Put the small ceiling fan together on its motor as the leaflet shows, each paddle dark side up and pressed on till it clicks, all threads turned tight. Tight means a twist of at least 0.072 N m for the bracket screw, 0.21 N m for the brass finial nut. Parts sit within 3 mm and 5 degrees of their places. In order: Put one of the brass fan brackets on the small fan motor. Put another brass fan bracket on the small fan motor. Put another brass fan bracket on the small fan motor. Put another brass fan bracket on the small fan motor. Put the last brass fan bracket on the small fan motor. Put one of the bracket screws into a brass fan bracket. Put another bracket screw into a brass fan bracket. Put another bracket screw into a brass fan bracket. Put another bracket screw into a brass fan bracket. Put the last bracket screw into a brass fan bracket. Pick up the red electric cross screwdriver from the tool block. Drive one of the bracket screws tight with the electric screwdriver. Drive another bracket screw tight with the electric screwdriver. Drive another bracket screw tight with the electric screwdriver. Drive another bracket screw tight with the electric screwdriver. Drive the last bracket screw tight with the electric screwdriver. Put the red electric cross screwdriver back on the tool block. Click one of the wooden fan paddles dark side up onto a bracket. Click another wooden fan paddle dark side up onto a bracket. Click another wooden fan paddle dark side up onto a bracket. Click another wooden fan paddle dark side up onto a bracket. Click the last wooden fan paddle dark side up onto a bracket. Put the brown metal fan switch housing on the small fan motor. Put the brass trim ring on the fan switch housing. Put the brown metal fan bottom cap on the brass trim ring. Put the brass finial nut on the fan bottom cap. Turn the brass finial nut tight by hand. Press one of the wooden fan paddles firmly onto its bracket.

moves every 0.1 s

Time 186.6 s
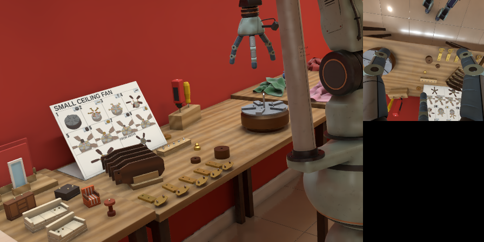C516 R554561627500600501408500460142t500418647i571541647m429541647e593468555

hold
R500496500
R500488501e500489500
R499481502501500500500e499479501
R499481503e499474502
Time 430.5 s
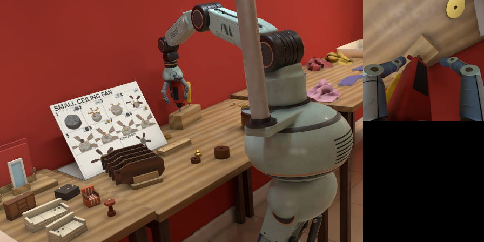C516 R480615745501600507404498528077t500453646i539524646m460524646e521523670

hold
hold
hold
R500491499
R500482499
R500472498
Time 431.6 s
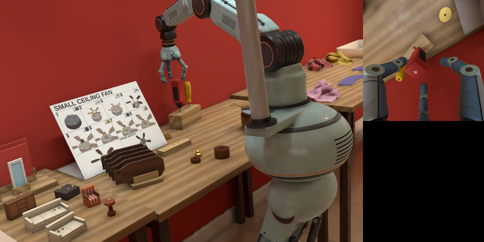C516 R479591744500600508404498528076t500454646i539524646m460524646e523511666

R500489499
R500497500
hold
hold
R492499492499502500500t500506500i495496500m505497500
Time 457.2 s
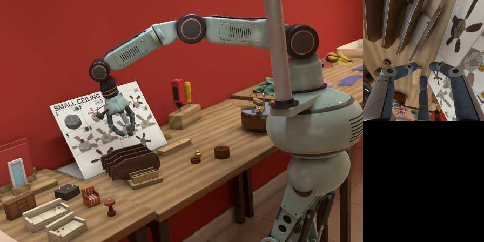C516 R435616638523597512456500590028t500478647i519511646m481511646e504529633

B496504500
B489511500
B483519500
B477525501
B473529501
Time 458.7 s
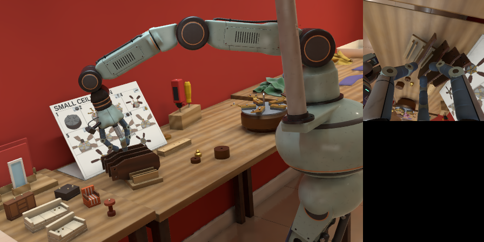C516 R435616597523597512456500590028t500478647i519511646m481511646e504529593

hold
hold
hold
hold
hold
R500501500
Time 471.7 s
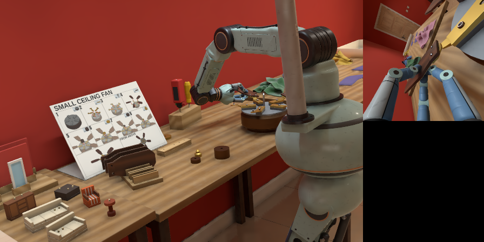C516 R561622752585521548479598496000t500488646i504504645m495504644e541546671

R500496500t500537471
hold
Rm536477458
hold
R500498500
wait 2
R500500500
hold
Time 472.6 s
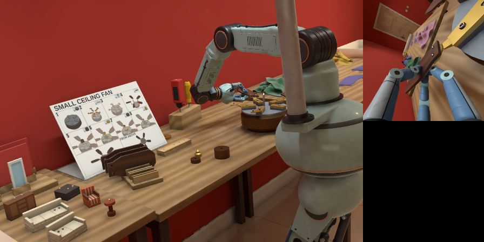C516 R561621752585521548478597496000t500490645i504505645m495506644e541545671

R500499500500500500500
hold
R500500500
hold
Rm535477458
Ri464476454m534477458
Rt500526482i472480471m526482473
Rt500508496i493493494m507494494
Rt500499500i504500500m496500500
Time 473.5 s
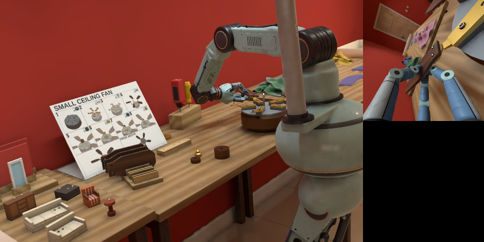C516 R561621752585521548478597496002t500490646i505506645m494506644e541545671

Rt500497500i507501500m494501500
Rt500495499i509502500m492502500
Rt500486500i517506501m485505502
Rt500488501i517506501m484505503
Rt500493501i511504501m489504502
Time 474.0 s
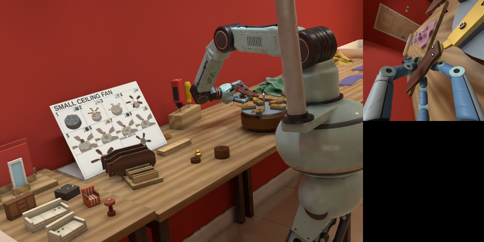C516 R561621752585521548478597496034t500476646i523512646m478512646e541545671

Ri503501501m497501501
Ri498499500m501500500
hold
Rm502500500
hold
R499500500
R496498499t500508497i490495496m509495496
R491496498499500501500t500501500i498500500m501500500
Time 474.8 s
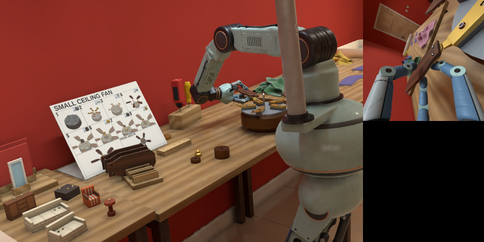C516 R561621752585521548478597496030t500477646i521511646m480511646e541545671

R484495497497500504500t500510496i487493494m513493494
R479493496495500508500t500498501i501501501m499501501
R477487495493500513500t500507497i491495496m509495496
R478482494492501518500t500495503i506504504m494503504
R476479492493501520500i505503503
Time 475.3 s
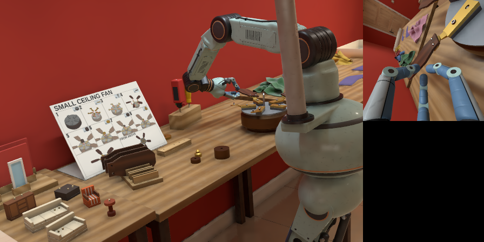C516 R550616749579541545460591487014t500483644i512507643m488507643e539533668

R471479488495502521500
R463485481499504520500m497502501
R456492475502506519500t500499500
R452497470504507519500
R450500467505508518500
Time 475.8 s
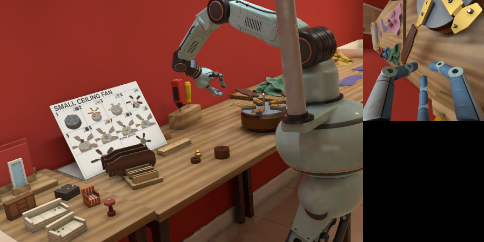C516 R528610738562568540429570490028t500478647i519511647m481511647e536516659

R449501465505509518500
R450502463504510518500
R451502461503511517500
R452502460502511516500
R453502458501511516500
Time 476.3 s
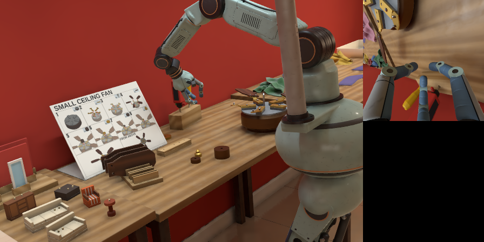C516 R500611717544582536411544510028t500478647i519511647m481511647e529511648

R455502457501512516500
R456502455500512516500
R458502454499512515500
R459502452499513515500
R461502451498514514500
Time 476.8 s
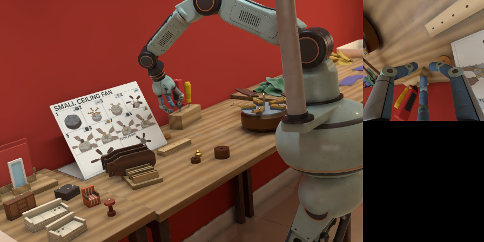C516 R476612691526592528407517531028t500478647i519511647m481511647e523507637

R463502451497514513500
R463503450496514513500
R465503448495514513500
R467503448495514512500
R469503446495515511500
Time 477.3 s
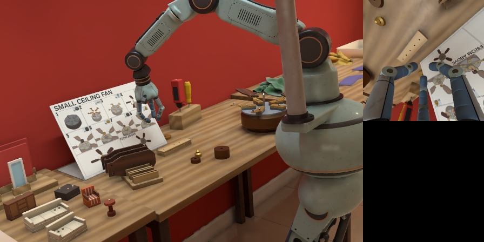C516 R458613666511598518415500552028t500478647i519511647m481511647e519505626

R470503445494515511500
R472502445493515510500
R474503444492516509500
R476503443491516509500
R477503443491516508500
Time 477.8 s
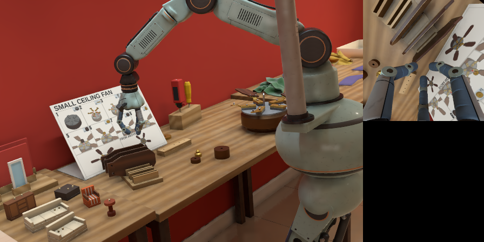C516 R441615631494600503437494577028t500478647i519511647m481511647e516504614

R480503446492515507500
R483503451492513506500
R488502462493510504500
R493502474495508503500
R496501487497504502500
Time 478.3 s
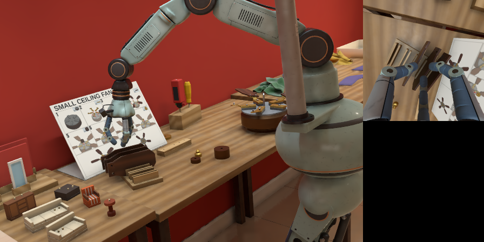C516 R433616608485599493456499590028t500478647i519511647m481511647e514505606

hold
hold
hold
hold
R501505500
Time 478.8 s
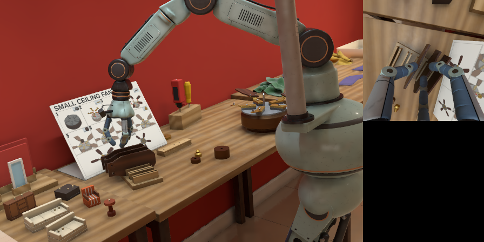C516 R432616607484598492457500590028t500478647i519511647m481511647e514505606

R500509500
R500514500
R500517500
R500519500
R500520500500501500500
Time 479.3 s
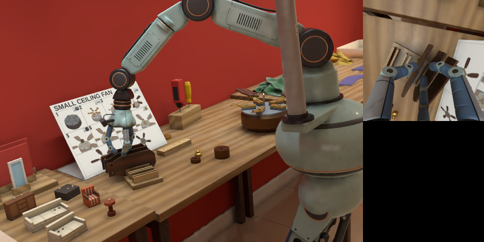C516 R432625607484598492457500590028t500478647i519511647m481511647e511509606

R500518500
R500515499
R500511499
R501508499
hold
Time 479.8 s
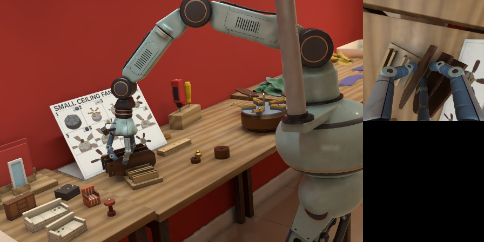C516 R432631606484598492458500591028t500478647i519511647m481511647e509514606

hold
hold
Rt500505500i496497500m505497500
hold
Rt500505500i495497500
Rt500505500i495498500m505497500
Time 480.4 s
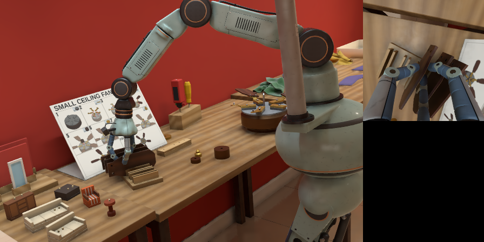C516 R433631606484598492458500591019t500483647i515508647m485509647e509514606

Rt500505500i495498500m505497500
Rt500505500i495497500m505497500
Rt500505500i495497500m505497500
Rt500500499i495497500m501499500
Rt500500499i494496499
